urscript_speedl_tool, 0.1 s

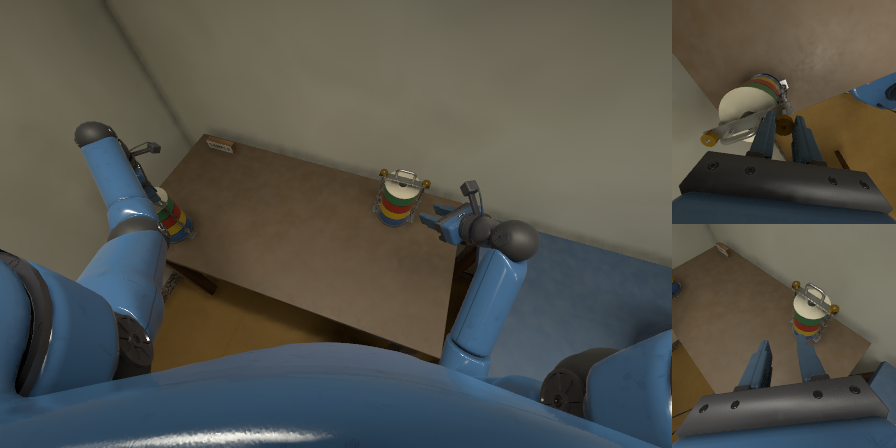R 242 589 367, -34 66 67, 85 -9 53, 36. L -558 679 493, 0 100 0, 58 0 -81, 26. Base. Camera 1697, 0 87 50, 100 0 0

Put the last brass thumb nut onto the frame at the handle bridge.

speedl(in_tool([0.000, 0.000, 0.000, 0.00, 0.00, 0.00]), a=5) # right
rq_move(156) # right
speedl(in_tool([0.011, 0.000, 0.020, 0.00, 0.00, 0.00]), a=5) # left
rq_move(252) # left
set_base([0.000, 0.000, 0.00])
